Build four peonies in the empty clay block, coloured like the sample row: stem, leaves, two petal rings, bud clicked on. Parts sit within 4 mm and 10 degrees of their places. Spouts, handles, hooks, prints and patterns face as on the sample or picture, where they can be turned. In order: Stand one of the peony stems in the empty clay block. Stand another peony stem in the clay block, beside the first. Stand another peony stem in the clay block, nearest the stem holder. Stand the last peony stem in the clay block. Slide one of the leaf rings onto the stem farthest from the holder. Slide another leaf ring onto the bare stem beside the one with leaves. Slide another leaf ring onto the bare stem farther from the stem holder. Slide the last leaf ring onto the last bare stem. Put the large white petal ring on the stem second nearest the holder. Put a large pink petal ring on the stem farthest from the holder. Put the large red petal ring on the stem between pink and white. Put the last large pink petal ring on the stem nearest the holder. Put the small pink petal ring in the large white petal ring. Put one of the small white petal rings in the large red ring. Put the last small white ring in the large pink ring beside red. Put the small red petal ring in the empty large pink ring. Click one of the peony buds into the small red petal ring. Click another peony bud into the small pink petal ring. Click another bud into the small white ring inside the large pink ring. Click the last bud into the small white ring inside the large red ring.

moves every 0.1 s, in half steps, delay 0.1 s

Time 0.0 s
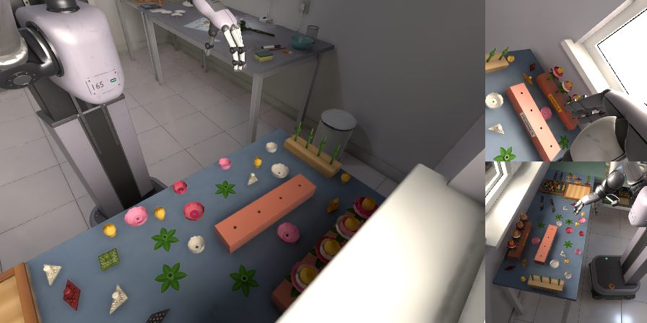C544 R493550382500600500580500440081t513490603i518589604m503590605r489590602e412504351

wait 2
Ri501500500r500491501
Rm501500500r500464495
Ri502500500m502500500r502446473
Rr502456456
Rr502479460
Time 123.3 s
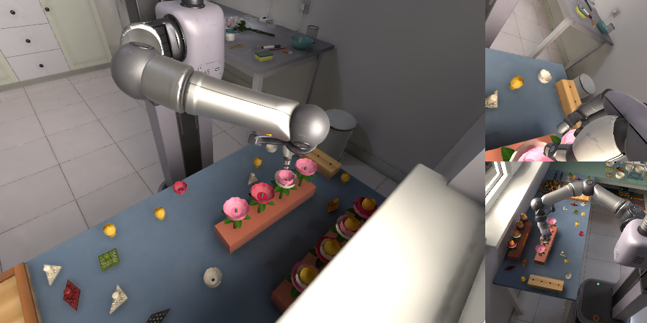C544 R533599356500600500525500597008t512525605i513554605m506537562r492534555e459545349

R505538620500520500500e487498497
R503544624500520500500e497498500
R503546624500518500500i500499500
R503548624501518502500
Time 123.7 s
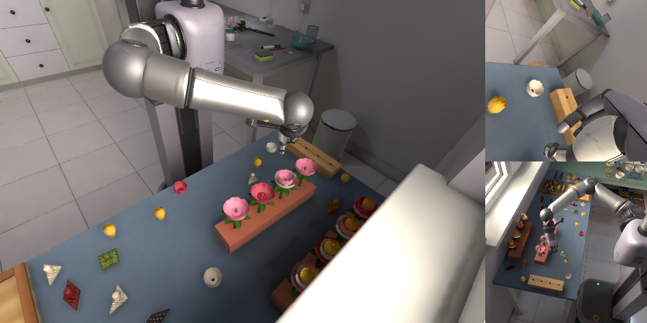C544 R534605375500600499535500594008t512525605i513554605m506537562r492534555e457544349

R503550621500520500500
R504554618500522500500
R503558611500516500500
R503562598
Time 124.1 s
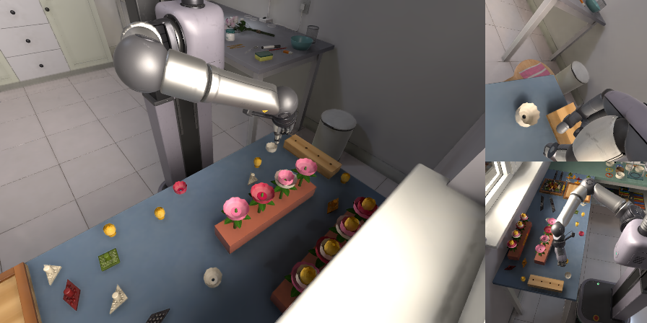C544 R534614396500600499546501589008t512525605i513553605m506537562r492534555e462542351

R502560568
R500552538
R500534516
hold
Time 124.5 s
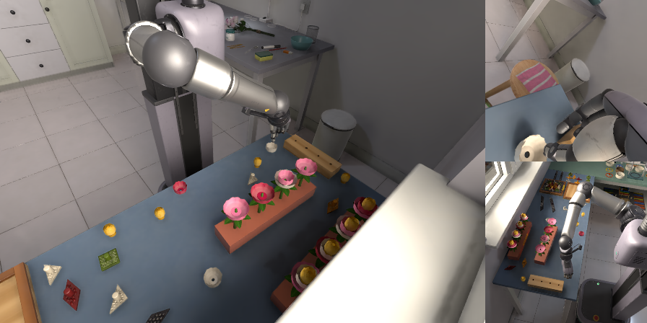C544 R535625409499600500549501587008t512525605i513553605m506537562r492534555e472543355

hold
hold
hold
R500516500t500507499i500495500
R502530499
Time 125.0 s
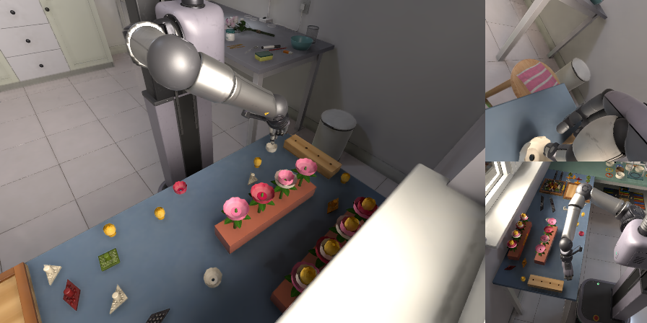C544 R535626410499600500549501587008t512525605i513553605m506537562r492534555e473543355

R500528500i501495500
R501516502t501504500i501494500
Rt501503500i501495500
Rt500503500i500494499
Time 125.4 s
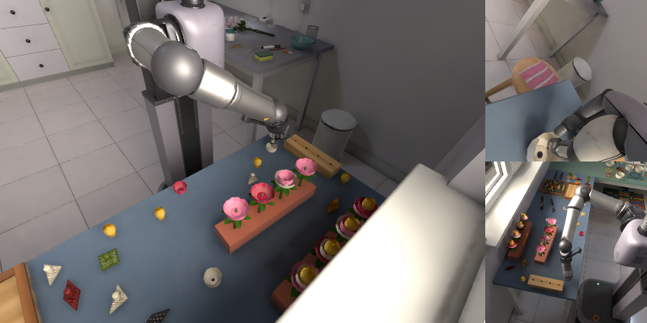C544 R535631409499600500549501587000t513532604i514547606m506537562r492534555e474546355

Ri500497499
R500496500t500502499i500496499
R500482500m500500498r500500499
R500462497r500500498
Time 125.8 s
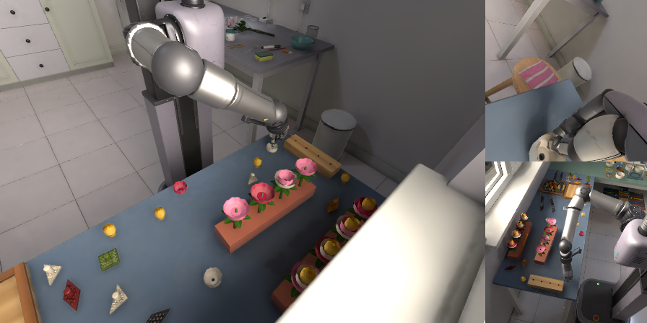C544 R535631409499600500549501587000t513533605i514545606m506537562r492534555e474546355

R496436483i500497499
R492420465500502500500e446472482
R490420446500508500500
R489432436500516500500
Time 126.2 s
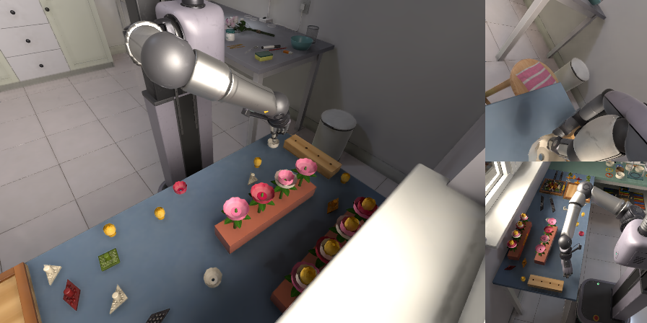C544 R534620405500600500550501587000t513532604i514544606m506537560r492534553e466540353

R489448436500526500500
R489460439500536500500
R488464432500544500500
R487464420500546500500
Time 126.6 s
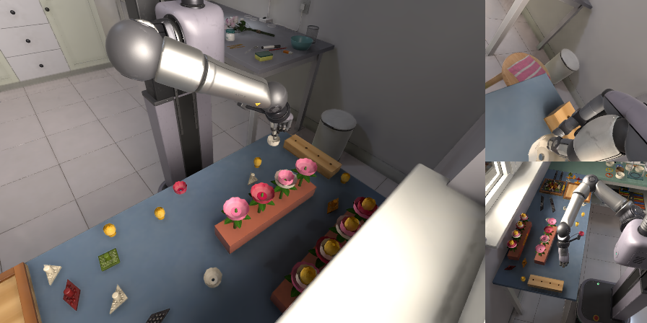C544 R533612395500600500561500580000t513532604i514544606m506537560r492534553e458537351

R484460405500546500500
R482458396500546500500
R481456389500548500500
R481456389498548501500
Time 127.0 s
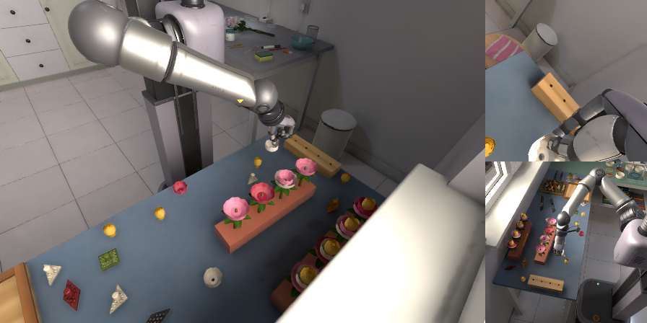C544 R530605380500600500580500560000t513532604i514544606m506537560r492534553e446531351

R481458389498546501500e443488506
R482458393498546501500
R483464403500546500500
R486470416500546500500
